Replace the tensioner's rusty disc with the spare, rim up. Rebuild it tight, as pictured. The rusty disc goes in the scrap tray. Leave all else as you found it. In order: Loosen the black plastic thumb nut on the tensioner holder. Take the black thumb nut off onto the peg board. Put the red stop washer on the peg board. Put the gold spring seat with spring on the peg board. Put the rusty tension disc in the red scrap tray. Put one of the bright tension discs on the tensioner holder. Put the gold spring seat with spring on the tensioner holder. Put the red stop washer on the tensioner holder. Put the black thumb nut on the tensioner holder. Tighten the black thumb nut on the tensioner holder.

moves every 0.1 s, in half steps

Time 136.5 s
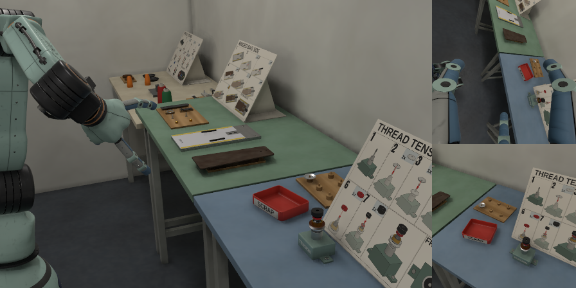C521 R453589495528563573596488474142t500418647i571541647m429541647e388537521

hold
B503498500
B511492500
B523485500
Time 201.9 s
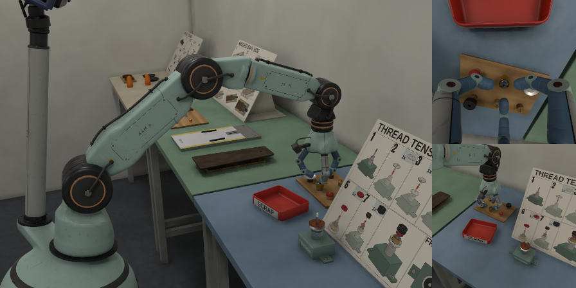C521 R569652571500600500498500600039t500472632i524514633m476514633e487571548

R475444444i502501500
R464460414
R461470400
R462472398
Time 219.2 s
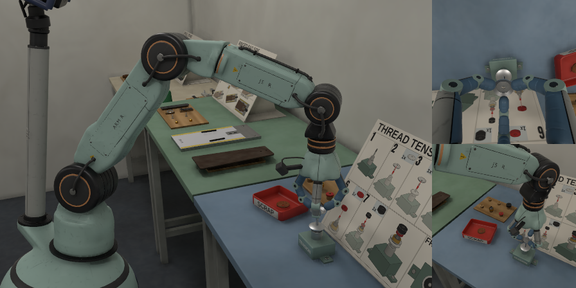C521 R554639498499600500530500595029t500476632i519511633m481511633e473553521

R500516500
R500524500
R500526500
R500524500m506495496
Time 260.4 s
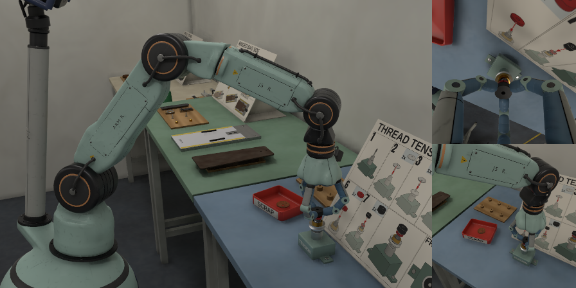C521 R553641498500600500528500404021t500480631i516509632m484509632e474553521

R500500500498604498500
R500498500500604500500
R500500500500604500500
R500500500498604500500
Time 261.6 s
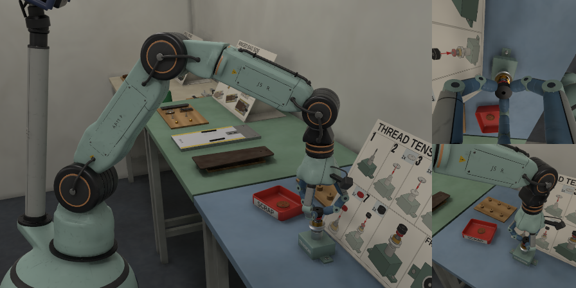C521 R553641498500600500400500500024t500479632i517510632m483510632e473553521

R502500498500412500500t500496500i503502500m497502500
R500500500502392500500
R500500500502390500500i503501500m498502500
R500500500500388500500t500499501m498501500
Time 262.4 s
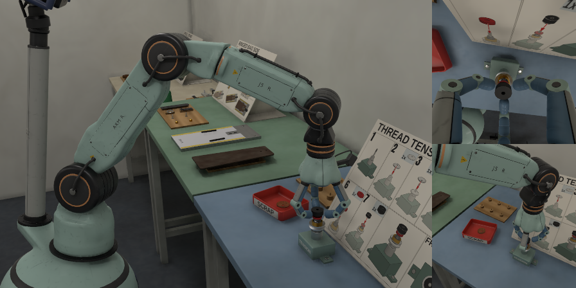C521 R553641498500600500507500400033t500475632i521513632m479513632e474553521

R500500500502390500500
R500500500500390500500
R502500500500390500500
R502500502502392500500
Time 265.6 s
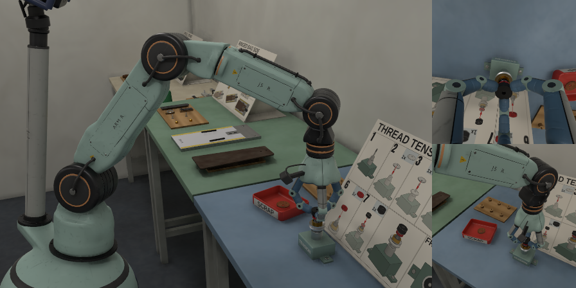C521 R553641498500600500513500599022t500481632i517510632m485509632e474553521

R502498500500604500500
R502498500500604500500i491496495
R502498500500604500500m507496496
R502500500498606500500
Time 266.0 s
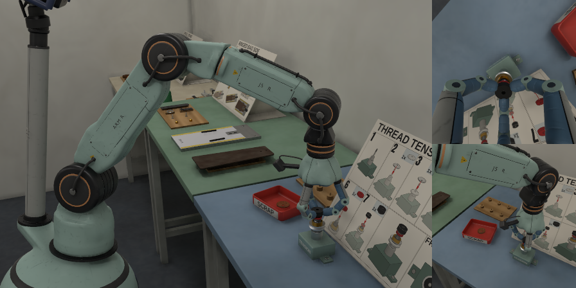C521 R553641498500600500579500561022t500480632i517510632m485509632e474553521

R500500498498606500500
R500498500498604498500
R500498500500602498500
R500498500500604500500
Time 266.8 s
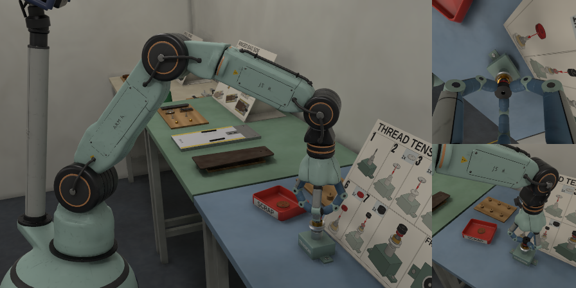C521 R553641498500600500562500422022t500480632i516510632m484509632e474553521

R500500500500602498500
R500498500498606500500
R500498500498602500500
R500500500500604500500
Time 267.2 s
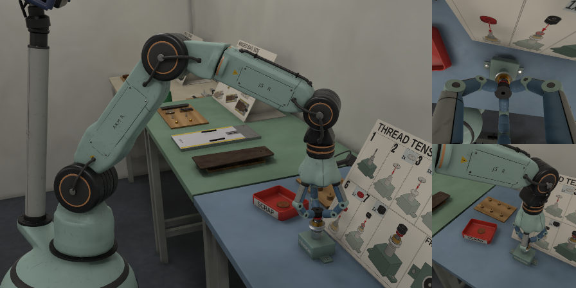C521 R553641498500600500489500401022t500480632i516510632m484509632e474553521

R500498500500604498500
R500498500498604500500
R500500500498604500500
R500500500498602500500
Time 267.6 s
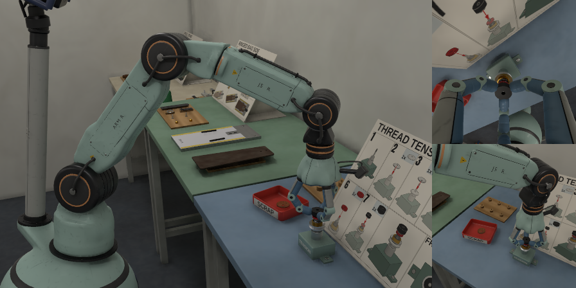C521 R553642498500600500428500430022t500480632i516510632m484509632e474553521

R500498500498604500500m507495495
R500500500500604500500
R500500500500596498500t500504498i494497497m505496497
R500498500500560500500t500501499i498499499m502499499
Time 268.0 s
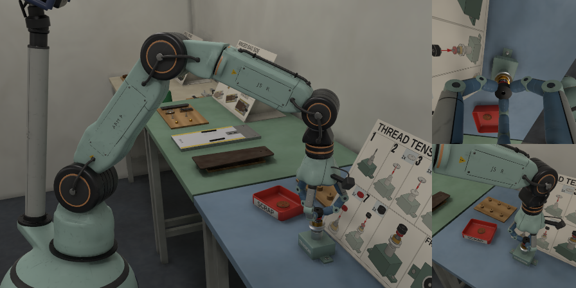C521 R553641498501600500400501504022t500480632i516510632m484509632e473553521

R500498500500510500500t500499500i501500500m500501500
R502500500500454500500t500497500i503501500m498502500
R500500500500412500500t500495500i504502500m497502500
R500500500500392502500
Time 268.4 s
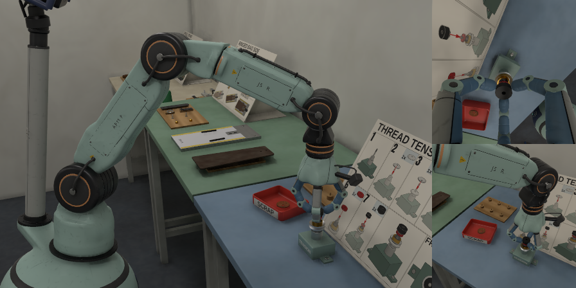C521 R553641498500600500404500473028t500477632i519511633m481511633e473553521

R500500498500390500500t500499500
R500500498502388500500m498501500
R500500500502390500500t500500501i501500500
R502500500500390500500
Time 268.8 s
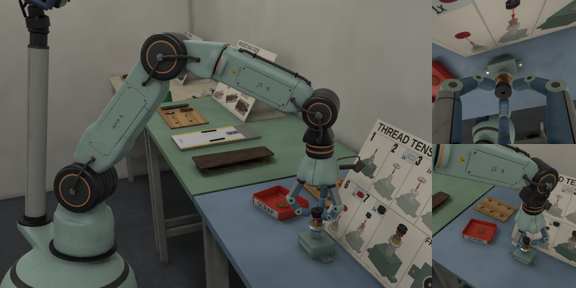C521 R553641498500600500464500407033t500475633i521512633m479512633e473553521

R502500500500390500500
R500500500500388502500
R500500500502388502500
R502500502502390500500
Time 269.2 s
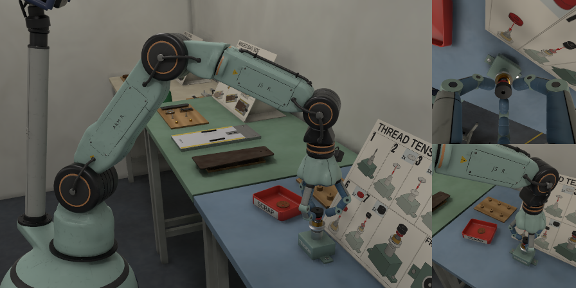C521 R553641498500600500545500411033t500475633i521512633m479512633e474553521

R502500500502388500500
R500500500500388500500
R500500500500390500500
R500500502500388500500
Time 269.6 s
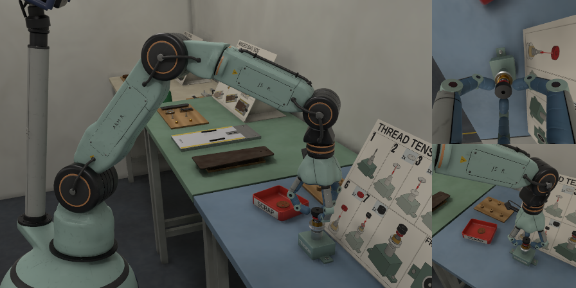C521 R553641498500600500597499474033t500475633i521512633m479512633e474553521

R500500502502390502500
R500500502502392502500
R500500500500392500500
R500500500500390500500
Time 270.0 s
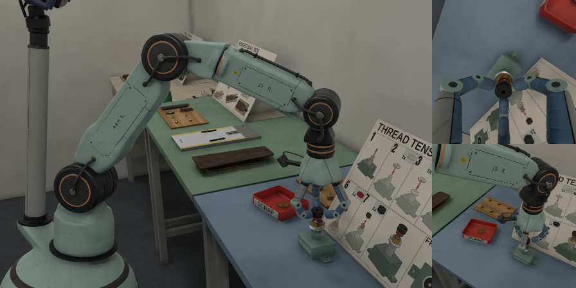C521 R553641498500600500585500553033t500475633i521512633m479512633e474553521

R498500500500388500500
R498500500502388500500
R498500500502392500500
R500500500500388500500
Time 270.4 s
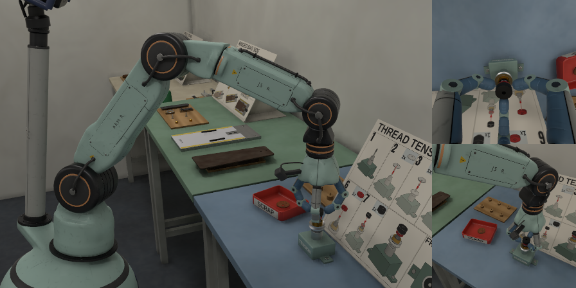C521 R553641498500600500528500596033t500475633i521512633m479512633e473553521

R500500500500388500500
R500500500500388500500
R498500500500390500500t500506500i496497500m505498500
R498500500500390500500
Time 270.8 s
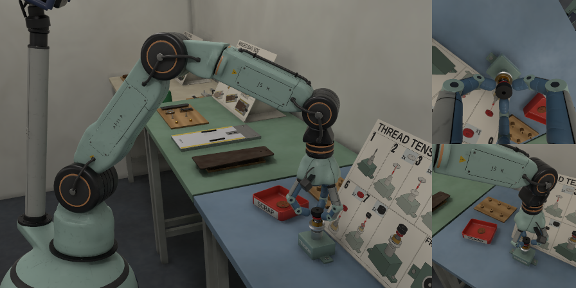C521 R553641498500600500439500579028t500478633i520511633m481511633e473553521

R500500500500398502500i495497500m504497500
R500500500500436502500t500499500i495498500m504497500
R500500500502478500500i498499500m500499500
Rt500502498i497498497m504498497
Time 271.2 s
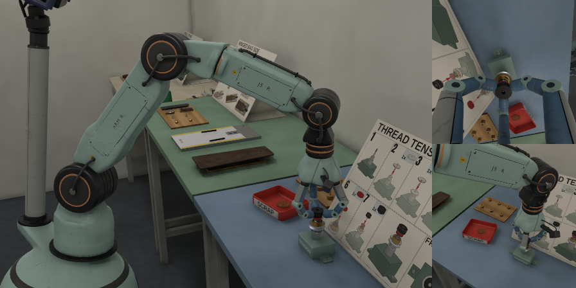C521 R553641498500600500413500549024t500478633i517510633m483509633e473553521

Rt500506496i494496495m507497495
R500500500498508500500t500509495i490494493m511495493
R500500502498542500500t500512493i485491489m516491489
R500500502500582500500t500512493i484491488m517490488
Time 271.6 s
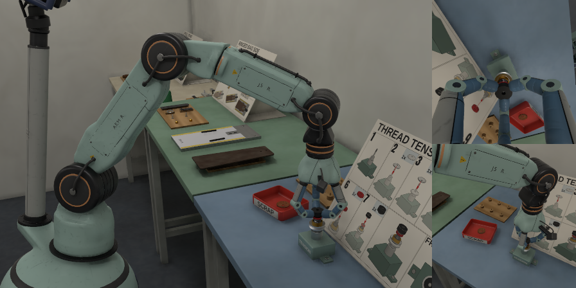C521 R553642498500600500426500567020t500481632i517507632m485510632e473553521

R502498500500600500500i483492488
R502498500498604500500m515490488
R502498500498602500500
R502498500500602498500
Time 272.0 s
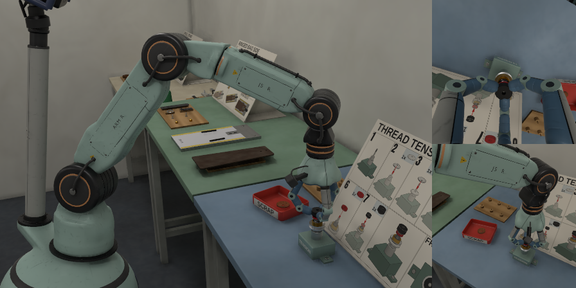C521 R553642498500600500494500600020t500481632i517507632m485510632e474553521

R502498500500604498500
R502498500498604500500
R502498500498604500500
R502498500500602500500
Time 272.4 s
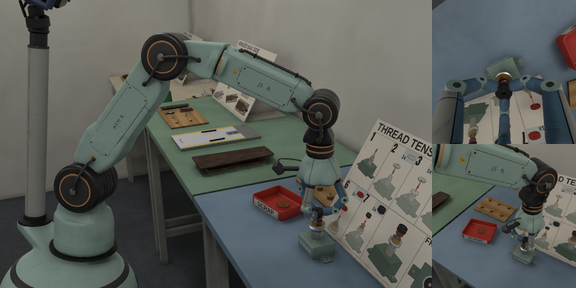C521 R553642498500600500567500574020t500481632i517507632m485510632e473553521

R502498500500602500500
R502498500500602500500
R502498500500602500500i482494488m514489488
R502498498498604500500
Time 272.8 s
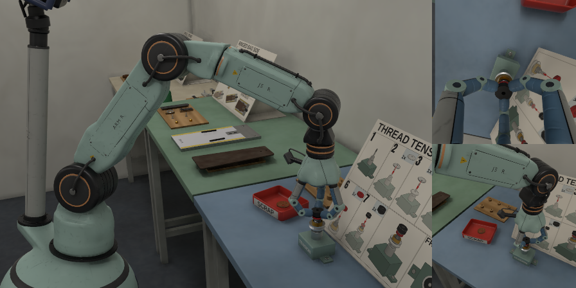C521 R553642498500600500600500506020t500481632i516508632m485509632e474553521

R502498498498606500500
R502498498500602498500
R502498498500602498500
R500498498498606500500
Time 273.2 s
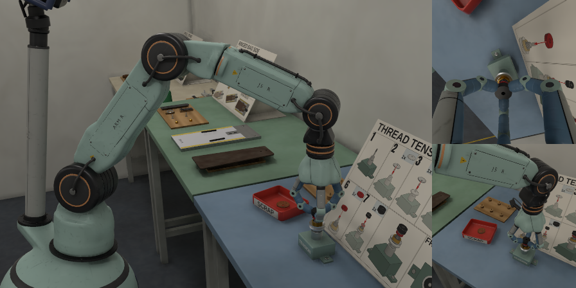C521 R553642498500600500576500435020t500481632i516508632m484509632e474553521

R500498498498602500500
R500498498500604500500
R500498498500604500500
R500498498498606500500
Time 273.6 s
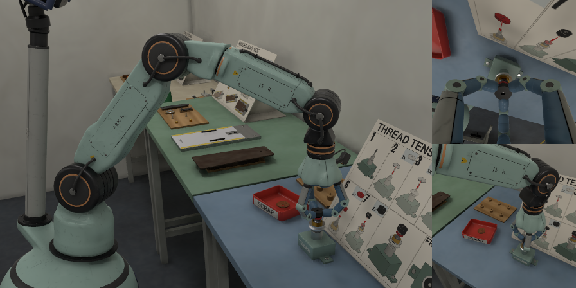C521 R553642498500600500508500400020t500481632i515508631m484509632e474553521

R498498498498604500500
R498498498500604498500
R498498500500604498500
R498498500498604500500
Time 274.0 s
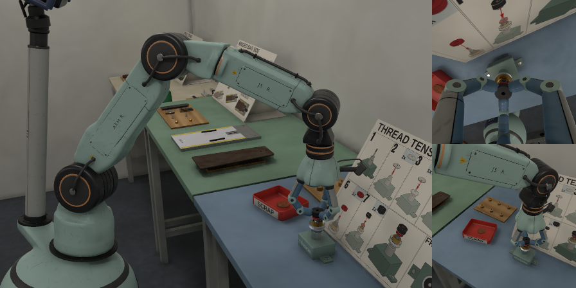C521 R553642498500600500435500424020t500481632i515508631m484509632e473553521

R498498500498604500500
R498498500498602500500
R498498500500602500500
R500498502500596500500t500509495i488495492m512492491
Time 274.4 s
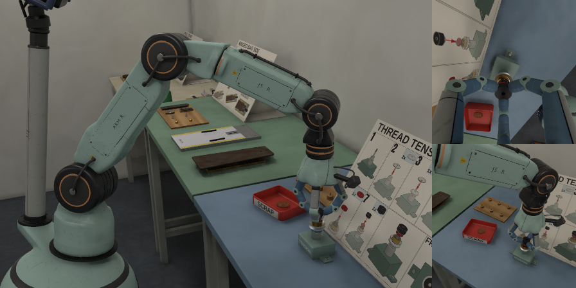C521 R553642498500600500400500490020t500481632i515508632m484509632e473553521

R500498502500558500500t500503499i495498498m505497498
R500498500500512500500t500499500i501500500m499500500
R500498500500456500500t500497500i502501500m498501500
R500500500500412500500t500495499i504502499m496502499
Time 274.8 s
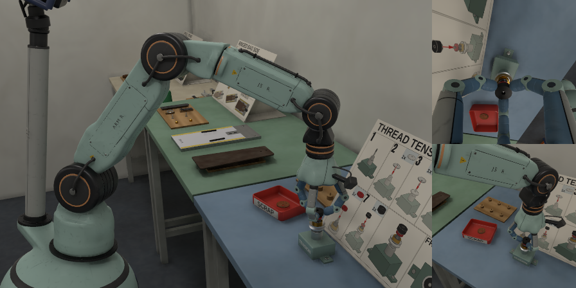C521 R553642498500600500401500484025t500478632i517509632m482510633e473553521

R500500500500394500500t500495500i505503500m496503500
R500500500500388500500t500497500
R500500500500388500500
R502502498502390500500
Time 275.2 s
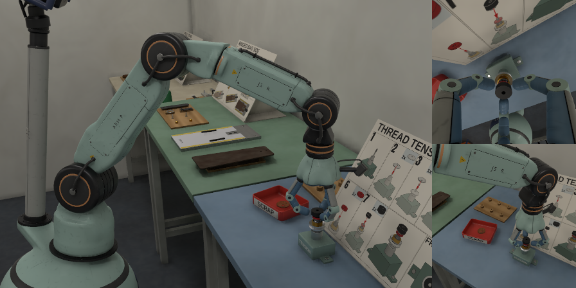C521 R553642498500600500445500416034t500474632i522512632m478512633e473553521

R502500498502388502500
R500500500500388502500
R500500502500388500500
R502500502502388500500
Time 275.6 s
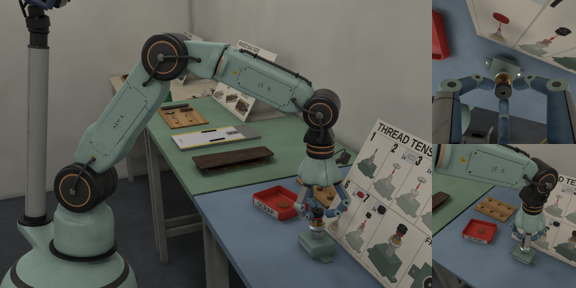C521 R553642498500600499516500401034t500474632i522512632m478512633e474553521

R502500500502390500500
R500500500502392500500
R500500500500392500500
R500500500500388500500
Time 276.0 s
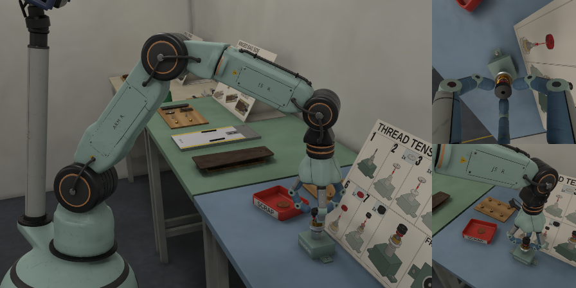C521 R553642498501600500589499454034t500474632i522512632m478512633e474553521

R500500502500388502500
R500500502500390502500
R500500500502390500500
R500500500502390500500
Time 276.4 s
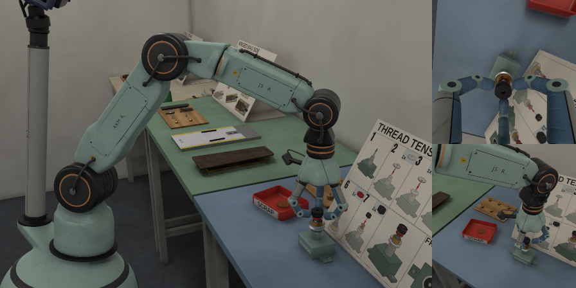C521 R553642498500600500594500535034t500474632i522512632m478512633e474553521

R500500500500388500500
R500500502500390500500
R498500500500390502500
R498500500500390502500
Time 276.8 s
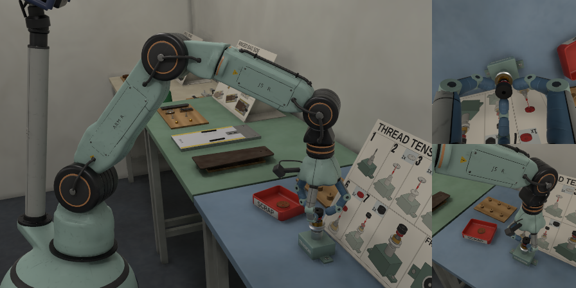C521 R553642498500600500537500593034t500474632i522512632m478512633e474553521

R500500500502390500500
R500500500502390500500
R498500500500390500500
R498500500500392500500t500506500i496498500m504498500
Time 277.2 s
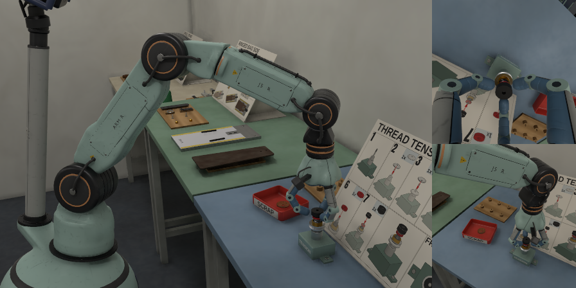C521 R553642498500600500456500590034t500475632i522512632m478512633e474553521

R500500500502390500500
R500500498502398500500i496498500m505498500
R500500498500436500500t500498500i496498500m504497500
Ri496498500m504497500
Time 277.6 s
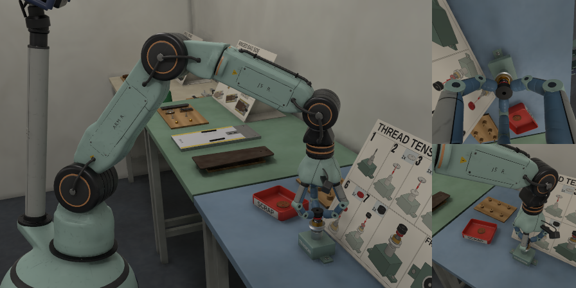C521 R553642498500600500414500550025t500478632i517510633m482509633e473553521

R498500500500496500500i498499500m500500499
R500500500t500505498i494497496m507497495
Rt500510495i487493491m514494490
Rt500513493i483491487m518491487
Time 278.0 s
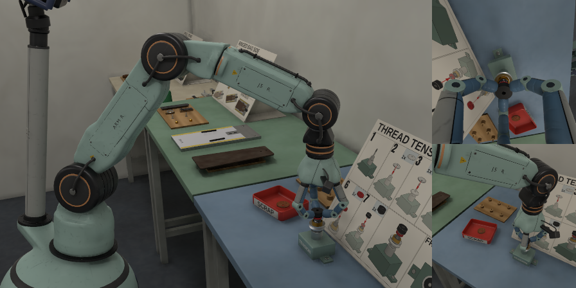C521 R553642498500600500413500550021t500481631i516509632m484508632e473553521

R500498500500508500500t500507496i488494492m512494492
R500498500500544500500t500506497
R500498500498582500500
R500498500498598500500t500507496i487493491m513494492
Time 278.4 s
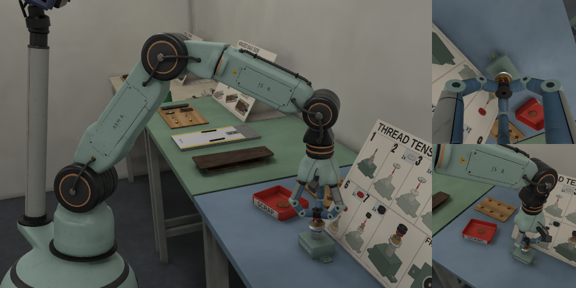C521 R553642498500600500441500580021t500481631i516509632m484508632e474553521

R500498500500602500500t500508495i486493490m514494490
R500498500500602500500t500510494i484492488m516493489
R500498500498604500500i483492488
R500498500498602500500m517492488
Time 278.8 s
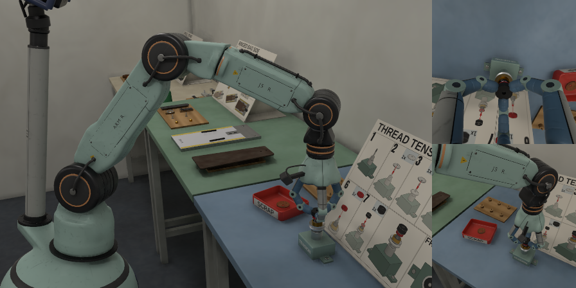C521 R553642498500600500514500599020t500481631i516509632m484508632e474553521

R502498500500602498500
R502498500500602498500
R500498500500604500500
R500498500500604500500
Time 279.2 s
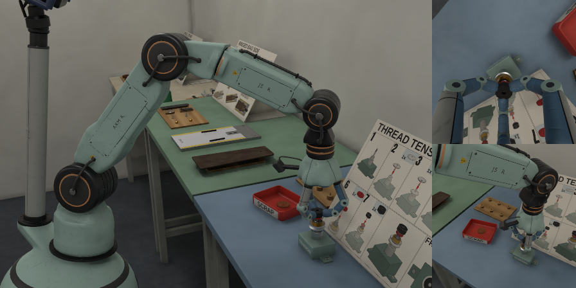C521 R553642498500600500579500562020t500481631i516508632m485508631e474553521

R500498500498600500500
R502498500498604500500
R502498500500604500500
R502498500500602500500
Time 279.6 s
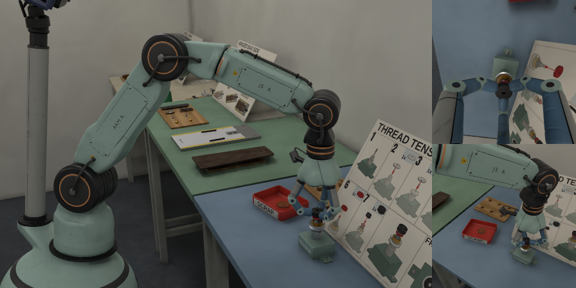C521 R553642498500600500600500498020t500481631i516508632m485508631e474553521

R502498500498600500500
R502498500498602498500
R502498500498604498500
R502498500500604500500
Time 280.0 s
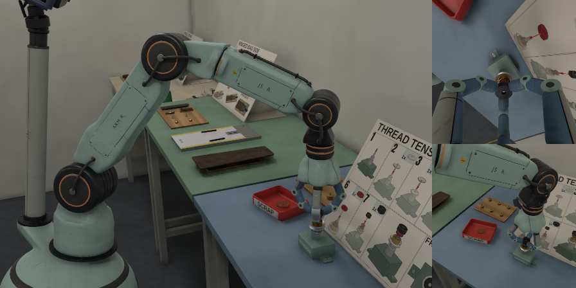C521 R553642498500600500571500429020t500481631i516508632m485508631e474553521

R502498500500602500500
R502498500498602500500
R502498500498602500500t500511493i482494488m515492489
R502498498498592500500
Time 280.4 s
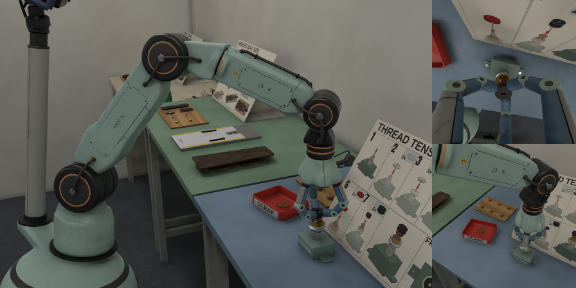C521 R553642498500600500494500400020t500481631i517503631m487512632e474553521

R500498498500578498500t500507496i486501493m509490493
R500498498500572498500i484502492m509488492
R500498498500566500500t500509495i482502490m511486490
R500498500500542500500t500510494i480501489m512484488
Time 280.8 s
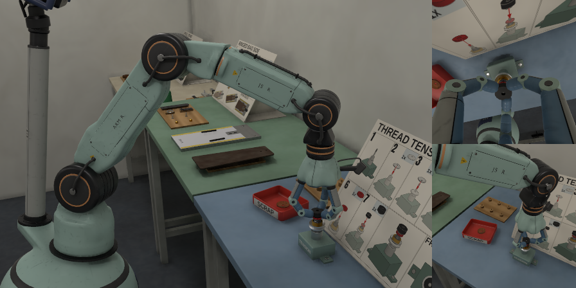C521 R553642498500600500447500415020t500481631i517503631m487513632e474553521

Ri480502489
Rm511483488
Ri480503489
hold
Ri479504489m511482488
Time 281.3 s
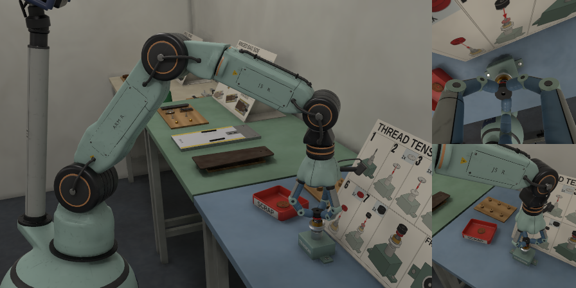C521 R553642498500600500446500416020t500482631i517503631m487513632e474553521

R498496498
Ri479505489m510481488
R498496500
hold
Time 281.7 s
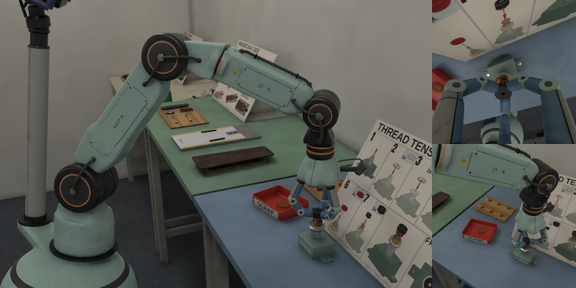C521 R553642498500600500446500416020t500481631i516505631m485511632e474553521

hold
Rt500505497i489502495m508492495
Rt500500499i500499500m501500500
Rt500498500i502501500m498501500
Rt500496500i503503500m496501500
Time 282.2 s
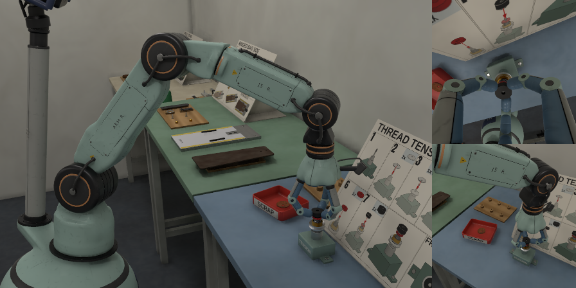C521 R553642498500600500446500416024t500479632i519504632m484513633e473553521

Rt500491500i508508499m490503499
Rt500491501i509509500m491502500
Rt500495501i506508500
Ri501504501
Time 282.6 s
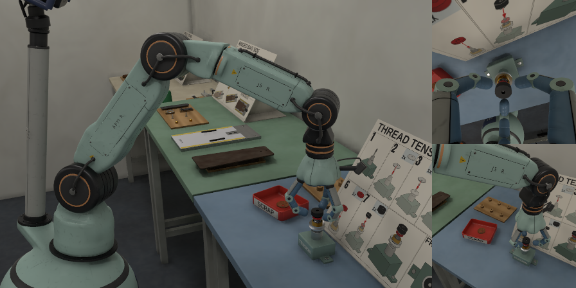C521 R553641498501600500445500416042t500471632i526514632m475515632e473553521

Rm499500500
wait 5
R500502500
hold
hold
